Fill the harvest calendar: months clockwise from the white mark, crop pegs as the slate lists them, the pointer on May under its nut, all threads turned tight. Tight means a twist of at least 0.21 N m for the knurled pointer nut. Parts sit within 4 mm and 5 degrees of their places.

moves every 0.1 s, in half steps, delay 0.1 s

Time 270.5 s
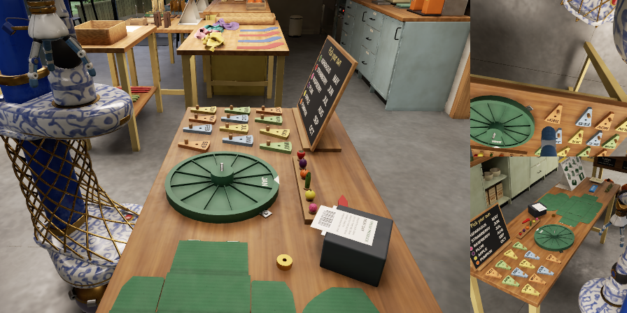C530 R385564473500600501536499593142t500418647i571541647m429541647e352481544

hold
R506500503t500506500i495497500m505497500
R517500511t500512500i490494500m510494500
R539500523t500511500i490494500m510494500
R561500536t500509499i491495499m509495499
R584498549t500506500i491495500m509495500
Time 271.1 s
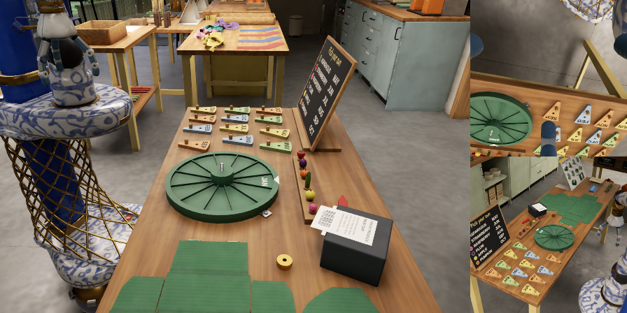C530 R391564477500600501536499593123t500430647i560535647m440535647e352481545

R602498557t500505500i490495500m510495500
R609500562t500506500i490494500m510494500
R614500567501502497500t500507500i490494500m510494500
R613502565t500508500i490494500m510494500
R613506565t500508500i490494500m510494500
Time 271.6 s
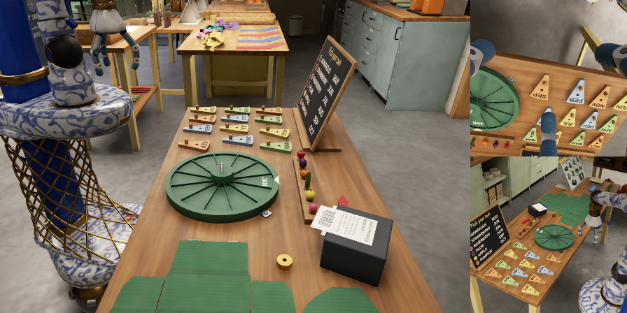C530 R419564493499600500537500593094t500441647i545526647m455526647e356481542

R614522567t500508500i490494500m510494500
R614542567t500508500i490494500m510494500
R613562565t500508500i489494500m511494500
R615578564t500511500i489494500m511494500
R610584564t500512500i489494500m511494500
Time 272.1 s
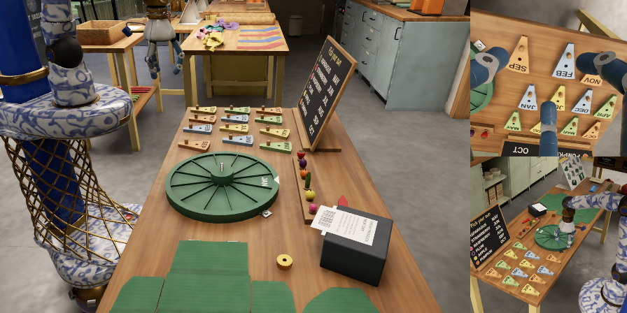C530 R449574510498600500537501593061t500454647i530517647m470517647e374482532

R604586561t500512500i489494500m511494500
R585584550t500512500i495497500m505497500
R565582538500502496500t500513500i495497500m505497500
R541566522t500513500
R519544510t500502499i494496498m506496498
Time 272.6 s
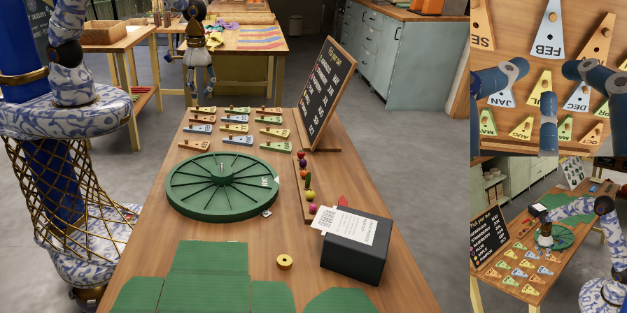C530 R471597524499600500538500593030t500474647i519511647m481511647e400492526

R505522502t500506497i489493495m511493495
Rt500503499i498499499m502499499
Rt500503501i504502501m496502501
R500500500
R500500500
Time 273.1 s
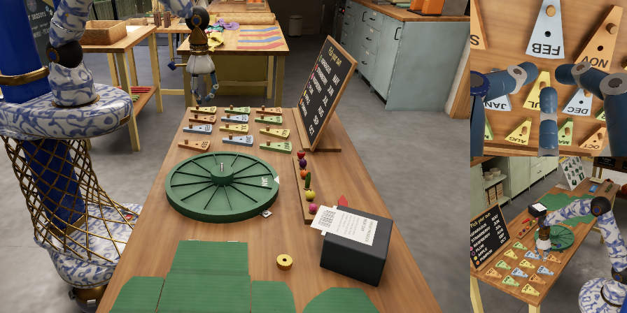C530 R473601524500600500538500593020t500480646i515508645m485508646e404494526

B503498501
B510495502
B519490504
B527485506
B533481508
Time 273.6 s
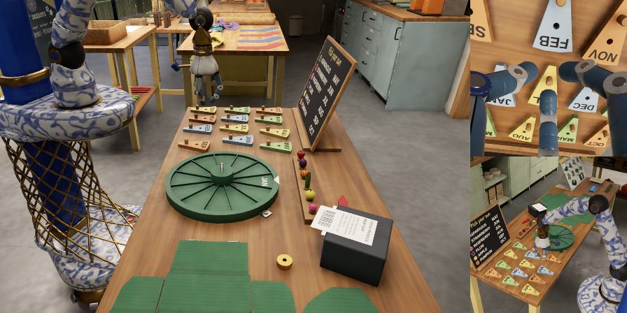C530 R477601521500600500537500593023t500480647i517509646m483510646e408494523

B538479509
B539478509
B538479509
B534482508
B527485507
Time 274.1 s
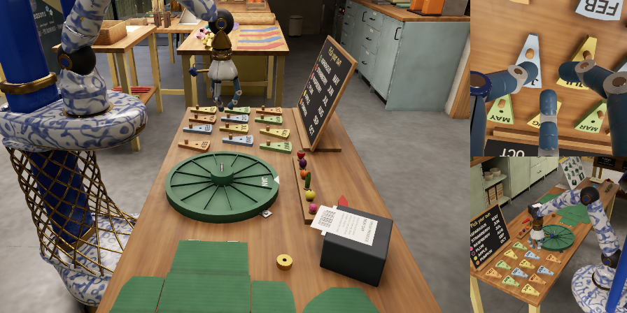C530 R493601507500600500534500594023t500480647i517509646m483510646e423494507

B518489505
B509495502
hold
hold
hold
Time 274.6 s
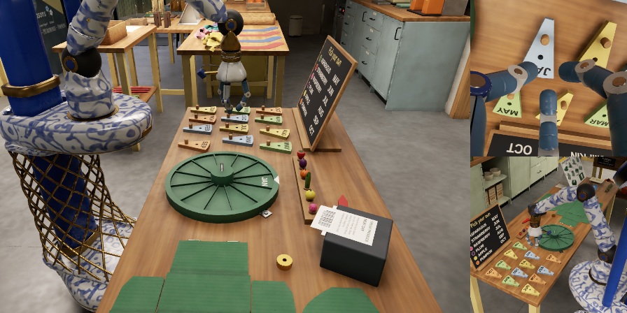C530 R498601504500600500533500594023t500480647i517509646m483510646e430494501

hold
hold
R497512499
R495530496
R495554494
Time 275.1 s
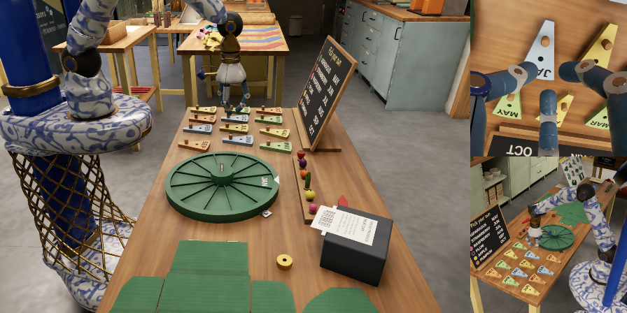C530 R497603503500600500533500594023t500480647i517509646m483510646e430494501

R493568495
R495558496
R496538497
R497518499
hold
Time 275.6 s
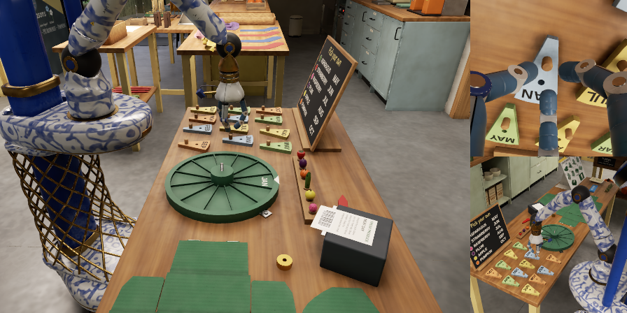C530 R496617502500600500533500594023t500480647i517509646m483510646e436499500

R500500500
hold
R500502500
R499512498
R501524497t500503500i498500501m502499501
R501528497t500505500i497498501m503498501
R502524499t500505500i496498500m504498500
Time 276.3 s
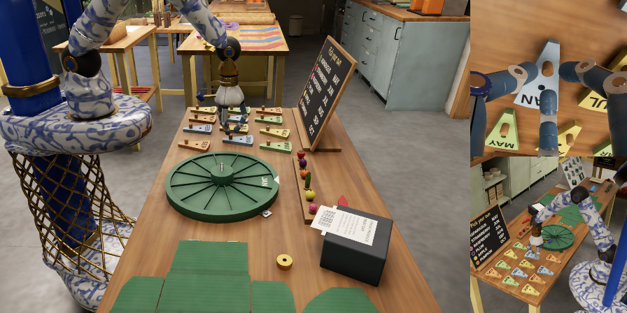C530 R496620502500600500533500594023t500481647i517510646m483510646e438500499

R500516500t500505500i495497500m505497500
R500510500t500505500i495497500m505497500
Rt500505500i495497500m505497500
Rt500501500i495497500m501500500
Rt500505497i493496495m508496495
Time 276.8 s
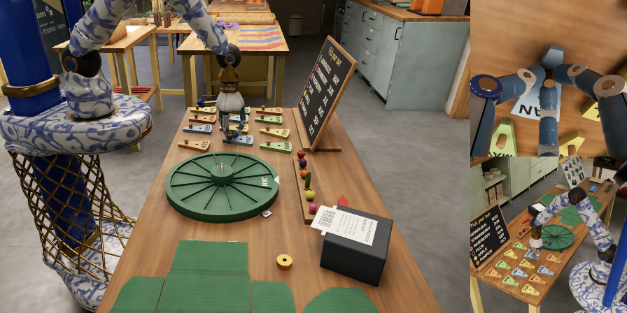C530 R496624502500600500533500594010t500488647i511506648m488506648e440502499

Rt500511493i486492490m515491490
Rt500511494
Ri487493492m514492492
R500496500
R500482496
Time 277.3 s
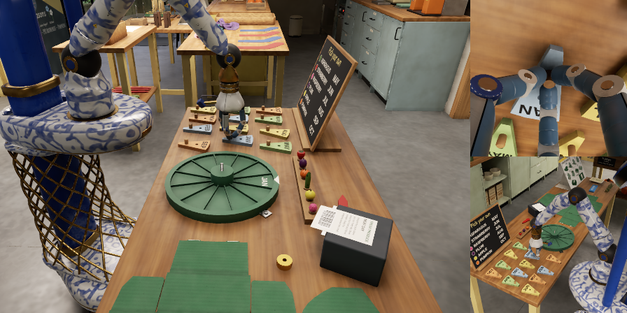C530 R496624502500600500533500594007t500489646i510506646m489506646e440502499

R502462487
R506436463501500497500
R509418435
R513430400500500496500i486492492m515491491
R519456377499500494500t500512494i484491491m517490490
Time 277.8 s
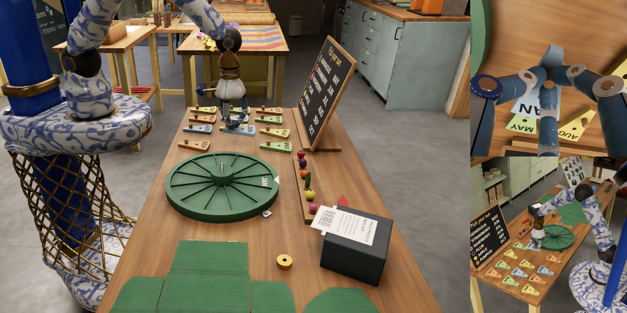C530 R498609492502600500533499594007t500489646i510506646m489506647e433497496

R522482365499498494500t500513493i483490489m518489488
R520496361499498494500t500512494i484491490m516491490
R520500361499500494500t500513493i483490489m518490488
R519500364498500492500t500514492i482490488m519489487
R517502382
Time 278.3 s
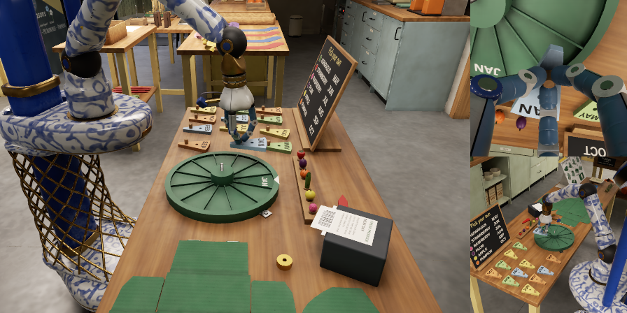C530 R504605455508600501532497595007t500489646i510505646m490506646e432502481

R514506407497500495500
R510522441
R505538470498500496500
R503540489t500512494i485491490m516491490
R499534498t500510495i487492492m514492492
